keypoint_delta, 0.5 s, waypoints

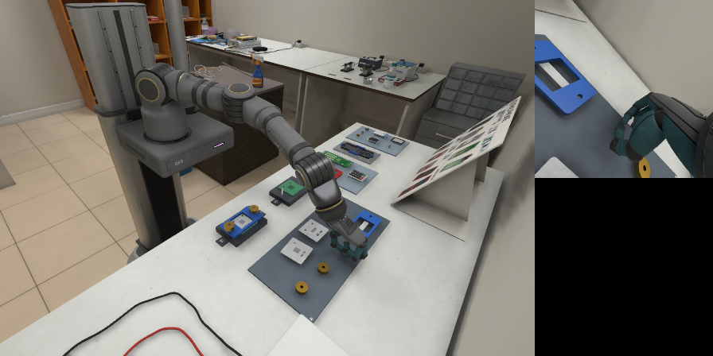R 197 498 398, 0 100 0, 76 0 -65, 5, tips 15 26 90, 15 49 92, 5 37 58. Base. Camera 1315, 2 59 81, 100 -4 0

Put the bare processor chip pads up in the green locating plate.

R475453556503500496496500502t500505498i501495498m500500497
